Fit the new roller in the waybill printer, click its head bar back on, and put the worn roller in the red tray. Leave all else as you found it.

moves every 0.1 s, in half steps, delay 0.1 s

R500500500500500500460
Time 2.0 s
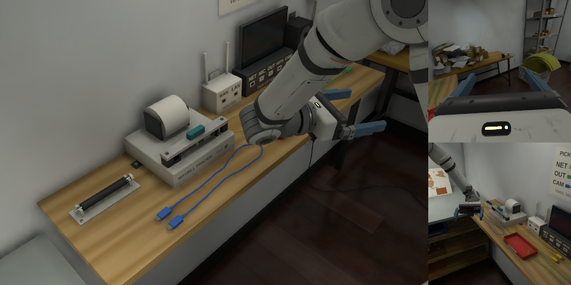C539 R575610411596507528528502404110e555532352

R498500499503506505460
R492500498509514513460
R487502496515526521460
R479504494519536526461
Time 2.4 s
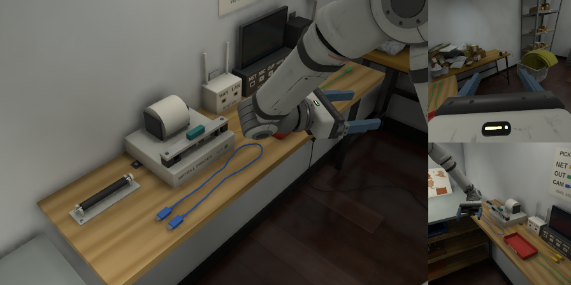C539 R574610411597512522522507403085e555532352

R473506494522544531500
R469508493524546532500
R465508492524548532500
R460510493523548529500
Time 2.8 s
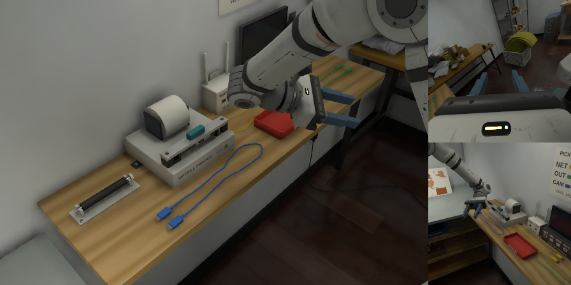C539 R569612410595530497489524403050e555534355

R456510495521550529500
R452510499521550527500
R450508500519552526500
R447508503518552524500
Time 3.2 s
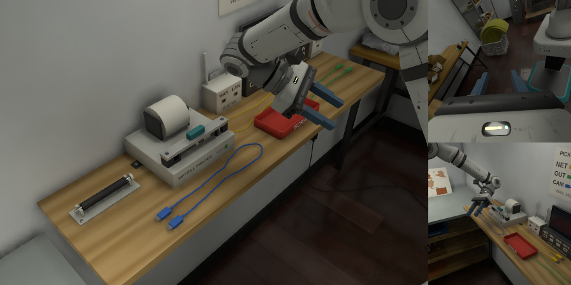C539 R560614410582550473453532418050e556536359

R446506507518554524500
R443506511517556521500
R440504514515558519500
R436504519511558518500
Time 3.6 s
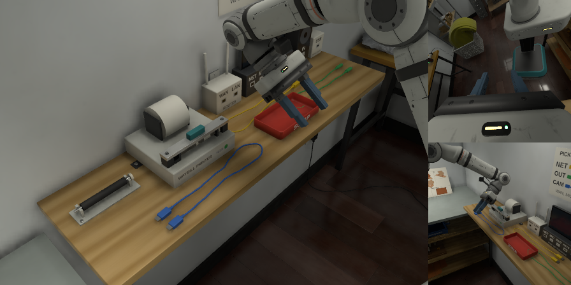C539 R549615411558566453422531446050e557539365

R437502523511558518500
R436500527510558517500
R434500533508558515500
R431500538506558514500
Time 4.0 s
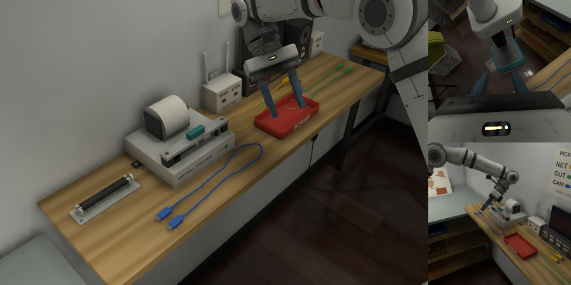C539 R536615417528575441404523483050e558544371

R429498544506560514500
R430494548504560516500
R428492554504560516500
R425492559502560515500
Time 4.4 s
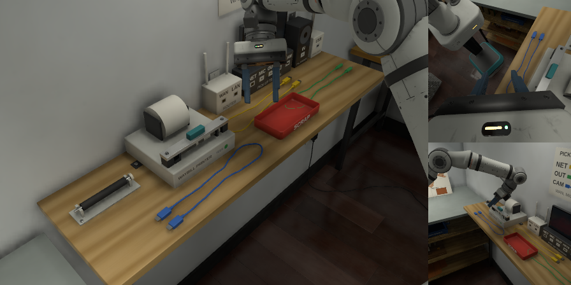C539 R522614426496579438404513524050e560549378

R422488563502560515500
R423484565499558516500
R433484558500550515500
R449486546501538513500
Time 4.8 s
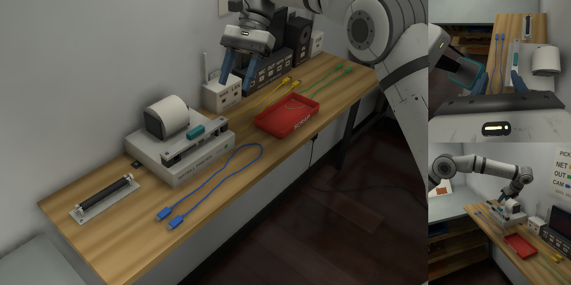C539 R507611439464577447420504559050e561555383

R469492528500524508500
R486496513
hold
hold
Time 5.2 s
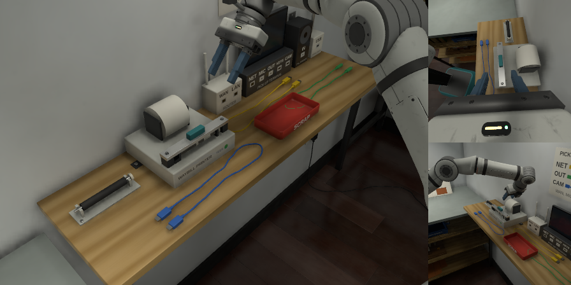C539 R502610444454575452429501570050e561557385

hold
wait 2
R499502498500500500485
R489516488
R476534474
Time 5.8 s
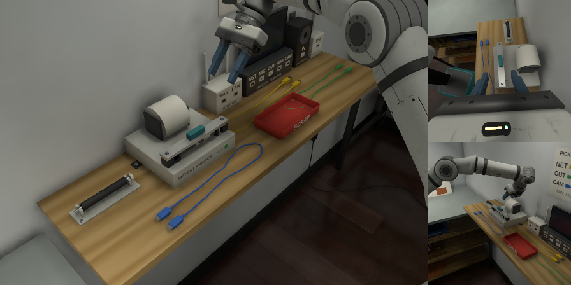C539 R502610444454575452429500570050e561557385

R466552461
R459560455
R455564454
R455564454502502501500
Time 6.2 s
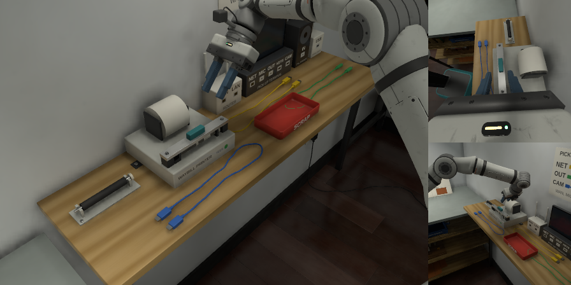C539 R495619438454575452429500570035e558555382

R460564457
R467562461
R478554477
R489542488
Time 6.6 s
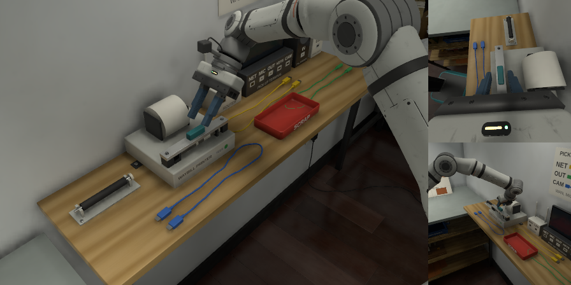C539 R487632429453575453429500571035e553555380

R497522497
R501510498
hold
R502500501500500500464
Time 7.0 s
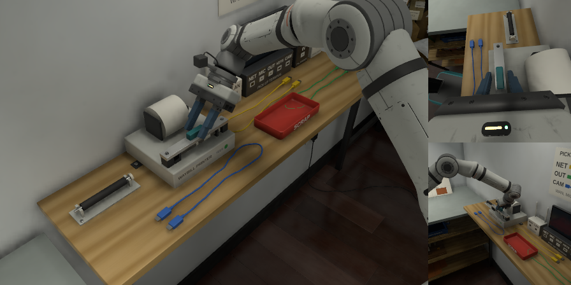C539 R485637428453575453429500571035e552556380

hold
hold
hold
hold
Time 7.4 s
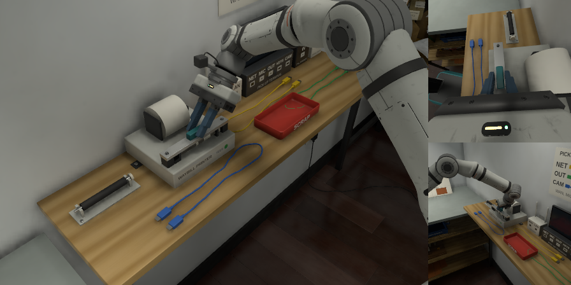C539 R485637428453575453429500571018e552556380

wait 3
R501494498
R501486498
R501472498
R499458496
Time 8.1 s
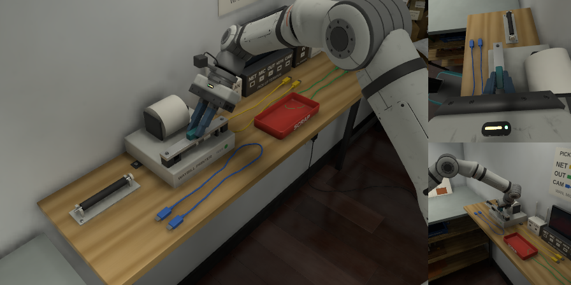C539 R485637428453575453429500571015e552556380

R490454485
R477452472
R464460452
R451478438
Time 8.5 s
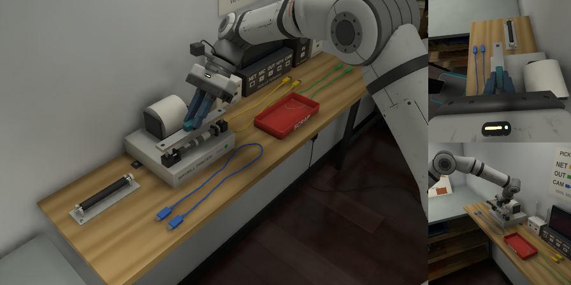C539 R483628426453575453429500571015e552552377

R441492425
R433496416
R432498412
R431498414
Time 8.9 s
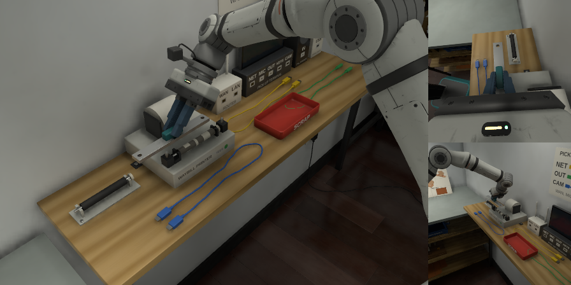C539 R471626412453575453429500571015e548547369

R433504416
R435512417
R439534422
R445554430
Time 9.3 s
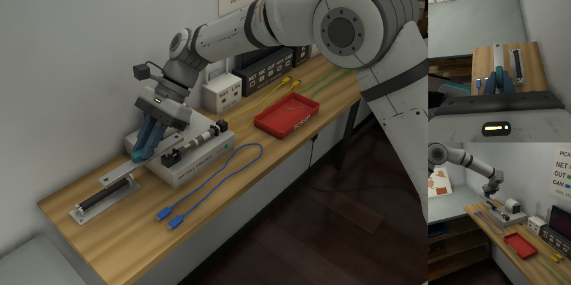C539 R457627395453575453429500571015e542544360

R459580447
R471592463
R487596482
R495588494
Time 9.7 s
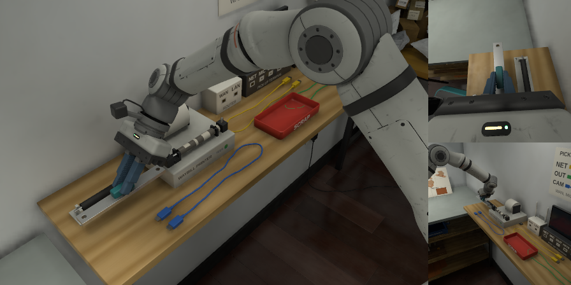C539 R448641384453574453429500570015e534549358

R500566500
R502546499
R501522498
hold
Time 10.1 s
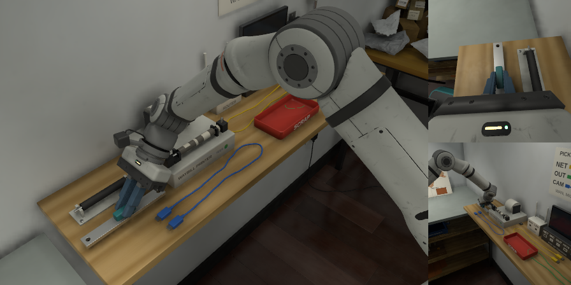C539 R447655383453574453429500571015e530555362

hold
hold
R500500500500500500500
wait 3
R500500500500500500517
hold
hold
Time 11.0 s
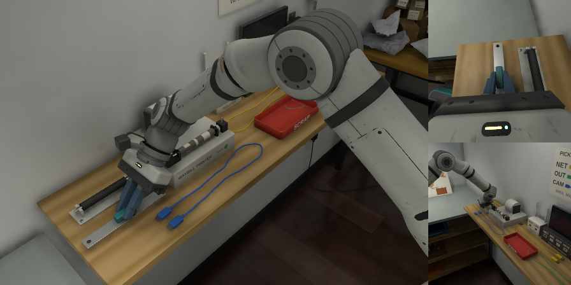C539 R447656383452574453429499571015e530556362

hold
hold
hold
R500498500500500500506
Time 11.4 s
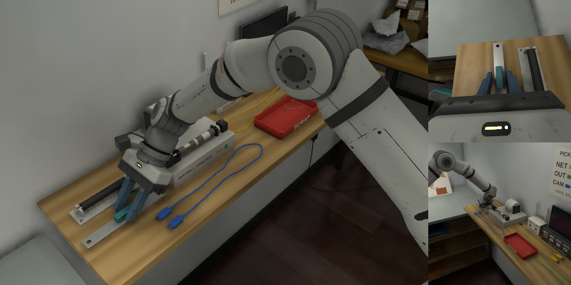C539 R447656383452574453429499571032e530556362

R500490500501500498500
R502476501
R507454506502500501500
R513436514503500503500
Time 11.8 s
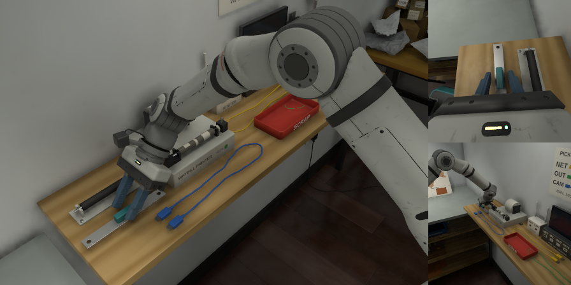C539 R447653383453575453429500571038e530555361

R530428534505500504500
R548432551508500507500
R562444568510500509500
R566454573512500510500
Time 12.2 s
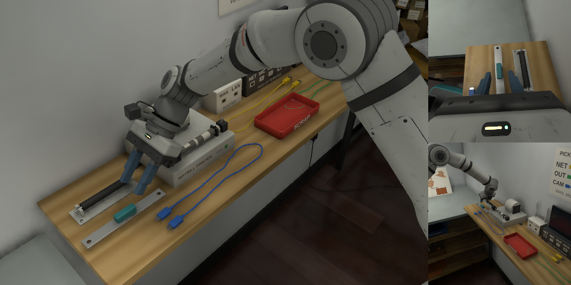C539 R455640390450575457429494571038e537547360

R570462576512500510500
R570464576512500510500
R571468579512500510500
R571472579512500508500
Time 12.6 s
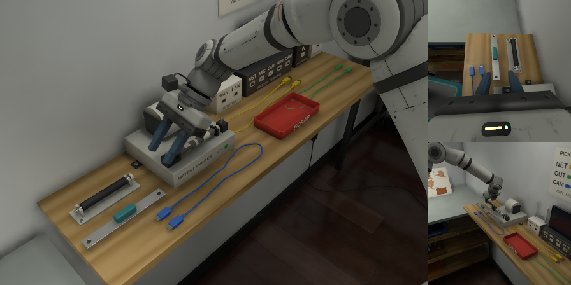C539 R469632405445575463430483570038e548542362

R573480579510500507500
R573486579508500507500
R573496579507500506500
R570506574505500504500
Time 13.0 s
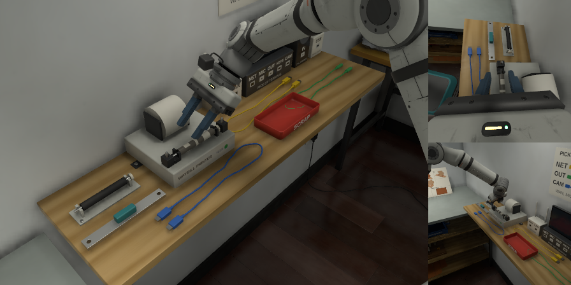C539 R484628421441574468431475568038e557541367

R558512560
R542514543502502501500
R522508523
hold
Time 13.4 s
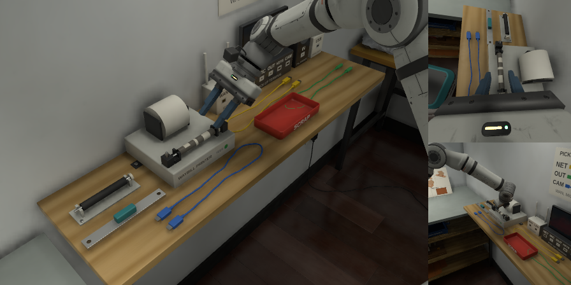C539 R495630432440574470432472568038e562544373

R502500501
hold
hold
hold
R484516491500500500490
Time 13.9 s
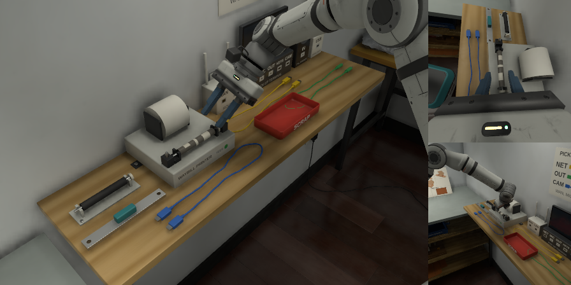C539 R495631432440574470432472568038e562544374

R468532482
R455548475
R455552477
R468550487
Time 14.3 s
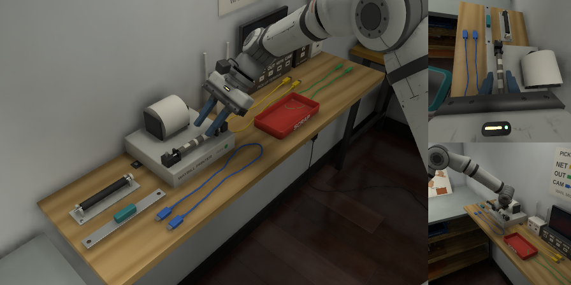C539 R489637429440574470432473568028e559546374

R480540496
R494522500
hold
hold
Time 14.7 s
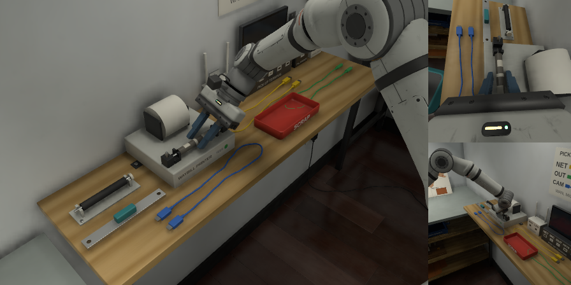C539 R485644428440574470432473568028e555550376

R500498500500498500472
hold
hold
hold
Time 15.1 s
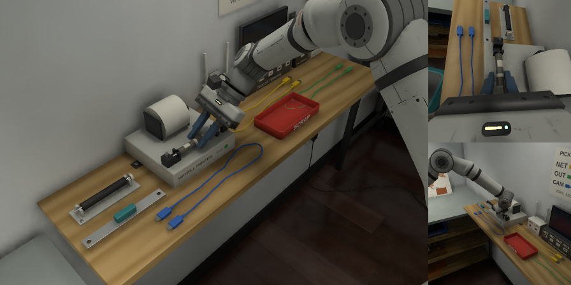C539 R485644428440574470432473568019e555550377

hold
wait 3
R502492501
R500484500
R500470500
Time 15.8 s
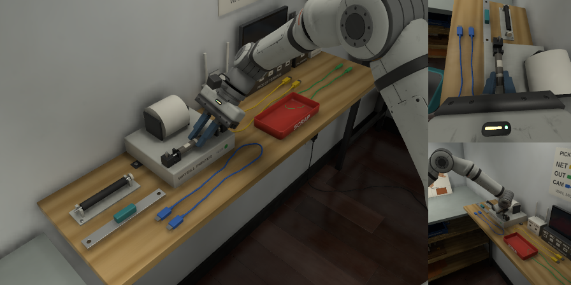C539 R485644428440574470432473568016e555550376

R500460500502504501500
R501450504501520502500
R504446509501536504500
R510444517500550508500
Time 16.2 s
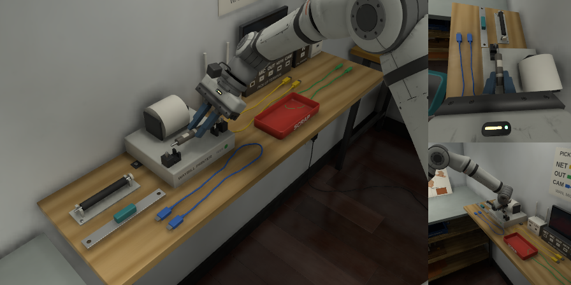C539 R485636429437574475438472573016e557546373

R518444524500558508500
R530450534500564508500
R539456538498564508500
R544468542496562507500
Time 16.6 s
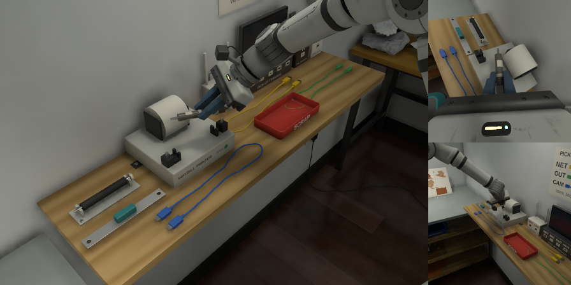C539 R489625434428570503473469591016e564535363

R548478543494562507500
R554486545494562507500
R554490543492562506500
R549494539493554504500
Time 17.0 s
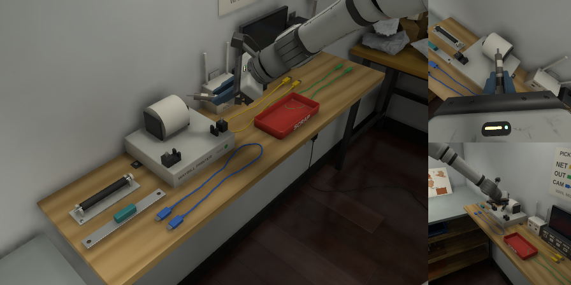C539 R500621443432567530515473595016e569529356

R544498534493548504500
R546500534494548505500
R552502538494552505500
R555506541493558504500
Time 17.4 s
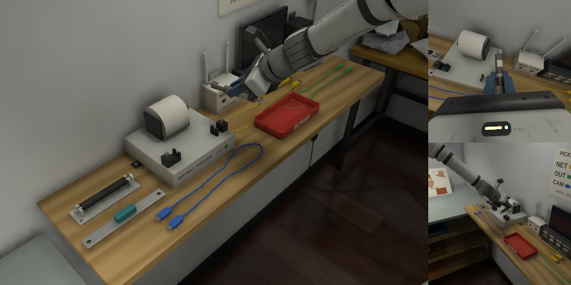C539 R509620450443566549548479585016e572527352

R559508542492562506500
R561512542491562508500
R563514541490562505500
R561520541490562505500
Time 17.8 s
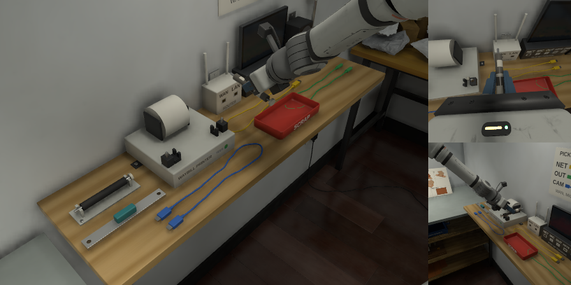C539 R521622458463567564580487559016e572527352

R560522538490562505500
R558526536492562506500
R559528534492564506500
R557532533492564506500
